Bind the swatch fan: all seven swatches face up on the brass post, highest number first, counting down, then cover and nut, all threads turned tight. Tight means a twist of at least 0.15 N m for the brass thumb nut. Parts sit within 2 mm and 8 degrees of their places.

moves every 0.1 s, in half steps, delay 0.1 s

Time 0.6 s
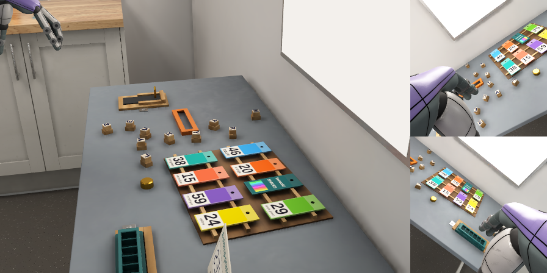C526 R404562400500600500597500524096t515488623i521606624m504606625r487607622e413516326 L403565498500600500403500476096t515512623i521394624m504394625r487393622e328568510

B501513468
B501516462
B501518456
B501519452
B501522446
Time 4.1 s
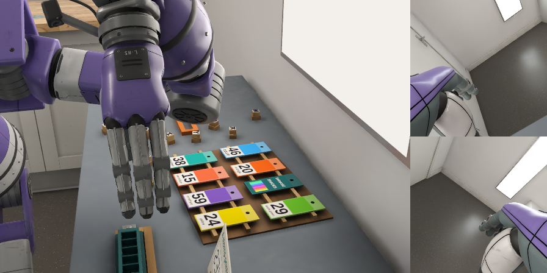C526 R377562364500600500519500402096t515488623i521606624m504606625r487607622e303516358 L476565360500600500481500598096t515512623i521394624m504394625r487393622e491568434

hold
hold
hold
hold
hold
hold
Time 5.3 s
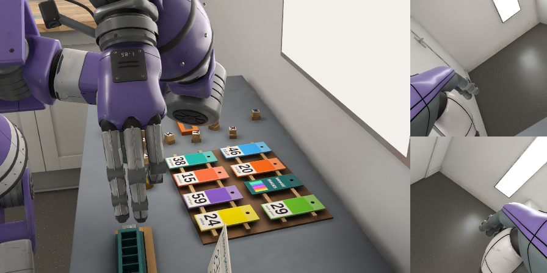C526 R377562364500600500519500402096t515488623i521606624m504606625r487607622e303516358 L475565359500600500481500598096t515512623i523394624m506394625r489458586e491568433

hold
hold
L513504498493492494500t500498501i500505501m500502500e504488528
L529508494484482489500t500493501i500511501m500508500
L545512488478474483500t500489501i501514501m500512500
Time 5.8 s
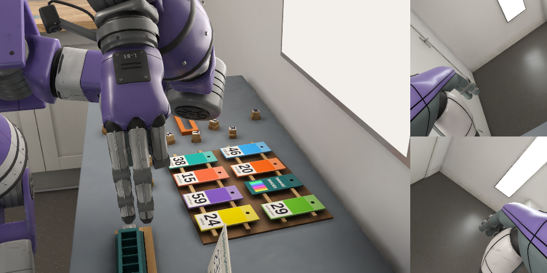C526 R377562364500600500519500402096t515488623i521606624m504606625r487607622e303516358 L479565359504600495475506596095t515509624i523401625m506397625r490460566e492566439

L560516480473466479500t500488501i501512500m500512500
L578520471471460479500t500488500i500504500m500512500
L591524462473456479500t500495500i500504500m500505500
L600526459476452482500t500495500i500503500m500505500e495526488
L602526458478448483500t500497500i500501500m500501500r500500499e495522474
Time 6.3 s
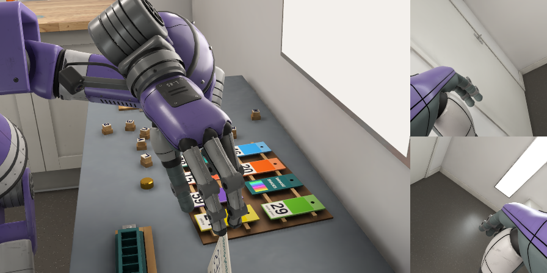C526 R377562364500600500519500402096t515488623i521606624m504606625r487607622e303516358 L501571350528593477445535576068t515495624i524413626m506412625r490460566e490573442

L597522462484446485500t500492500i500502500m500503500r500500497e492526450
L586520471489446488500t499500500i499500500m500501500r499500500
L573518480492444491500t500496500i500503500m500503500r499500500
L562514489495444494500t500502500i500501500m500501500r500500501
L547510497499444496500
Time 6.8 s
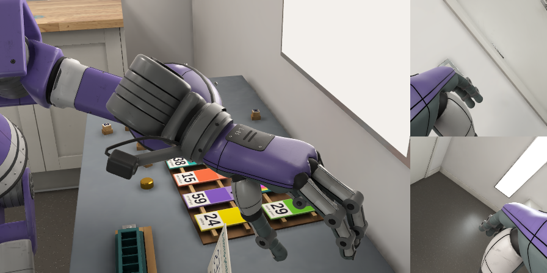C526 R377562364500600500519500402096t515488623i521606624m504606625r487607622e303516358 L525576344546588488419547536060t515490625i524415626m506415625r490460565e487581425

L538508505501442498500
L530506513502444499500
L523506520504444501500
L518506524505444504500
L513502527503446503500
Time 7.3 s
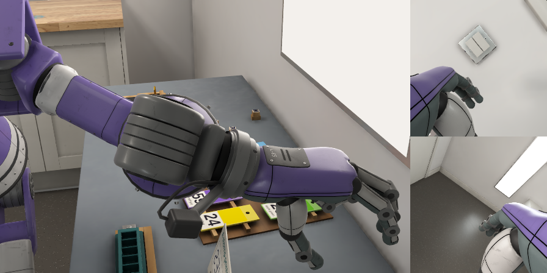C526 R377562364500600500519500402096t515488623i521606624m504606625r487607622e303516358 L533578349544588516412546491062t515492625i524415626m506415625r490460566e480580407

L510500530503448503500e456506432
L507502533503452505500e441518424
L501508540504450507500e440508428
L499504546504446507500e448484436
L495506551503444509500e455468443
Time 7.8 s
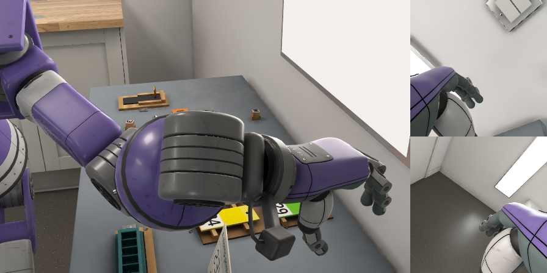C526 R377562364500600500519500402096t515488623i521606624m504606625r487607622e303516358 L534579360526590535424542450062t515492625i524415626m506415625r490460566e467580389

L492506554502444509500e464456452
L489506557502446509500e474450463
L489506559500450508500e485446473
L485506562497450510500e491444483
L483508564497450510500e498444491
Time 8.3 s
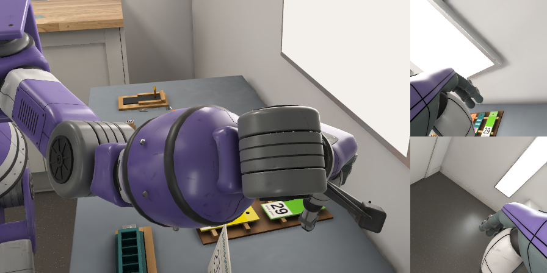C526 R377562364500600500519500402096t515488623i521606624m504606625r487607622e303516358 L530581377498591541454536419062t515492625i524415626m506415625r490460566e461566380

L481510570497450510500e499450498
L477512577495450509500e505456497
L472514588491446508500e502468501
L465518596489444509500e503480503
L458524604489446507500e500496500
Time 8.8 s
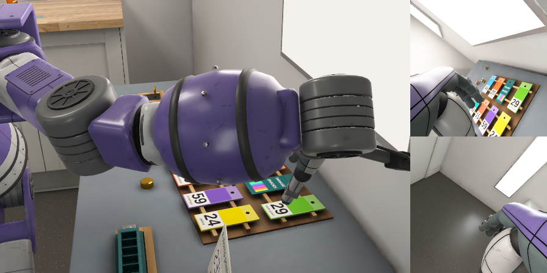C526 R377562364500600500519500402096t515488623i521606624m504606625r487607622e303516358 L522584397474592528495528404062t515492625i524415626m506415625r490460566e461556379

L454528613488446505500e504506501
L452532611487452500500e504512501
L450536610487458494500e502518501
L448542612488466490500e498524499
L447548607491474487500e496526499
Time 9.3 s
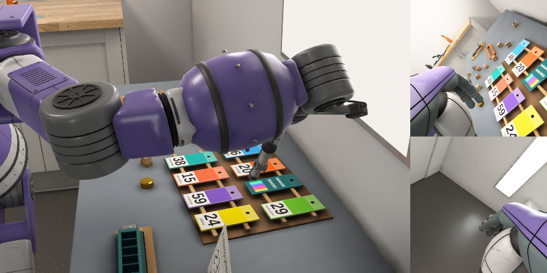C526 R377561364500600500519500402096t515488623i521606624m504606625r487607622e303516358 L510592423468595505534517407062t515492625i524415626m506415625r490460566e461559379

L449556600493486481500e489532495
L449562593497494476500e480536490
L456564579500506473500
L462566566500514471500
L473556548502516473500
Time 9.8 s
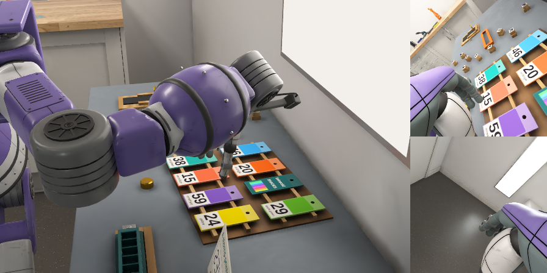C526 R377562364500600500519500402096t515488623i521606624m504606625r487607622e303516358 L496610449489599499539503408062t515492625i524415626m506415625r490460566e455569376

L482542532502516478500
L490524518502510486500
hold
hold
hold
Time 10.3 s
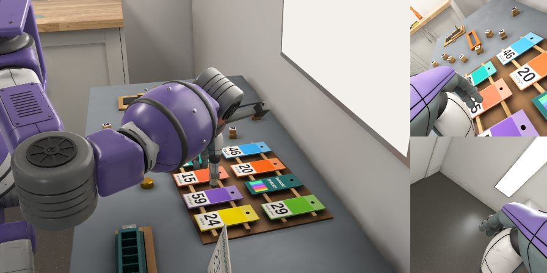C526 R377562364500600500519500402096t515488623i521606624m504606625r487607622e303516358 L494616453500600500532500405062t515492625i524415626m506415625r490460566e451573374

L505512491500502500500
L510526482500504500500t500495500i500502500m500503500r500500499
L510538480500504500500t500498500m500502500r500500501
L508542486t500498500r500500501e490512497
L505536491500502500500t500493500i500504500m500504500r500500498
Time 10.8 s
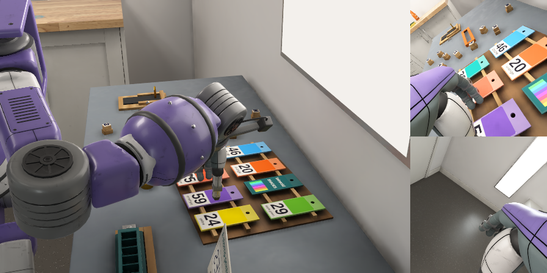C526 R377562364500600500519500402096t515488623i521606624m504606625r487607622e303516358 L496624450500600500530500405058t515489625i524417626m506417625r490460566e448576374

L501526496t500498500i500501500m500501500r500501500
L500514500t500501500r500500501
hold
Lt500503500m500498500
hold
Lt500498500i500502500m500503500
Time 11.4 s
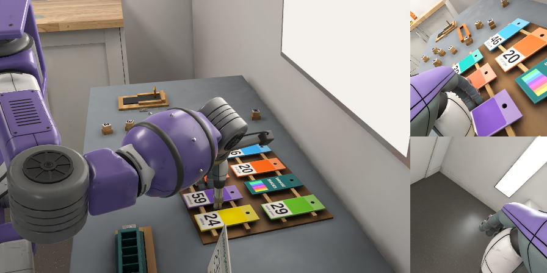C526 R377562364500600500519500402096t515488623i521606624m504606625r487607622e303516358 L497627449500600500529500404056t515488625i524418626m506418625r490460566e448578374

Lt500495500i500505500m500505500
hold
L500502500t500495500i500505500m500505500
Li500505500m500505500
Lt500501500i500505500m501500500
Lt500497500i500501500m500501500r500500499
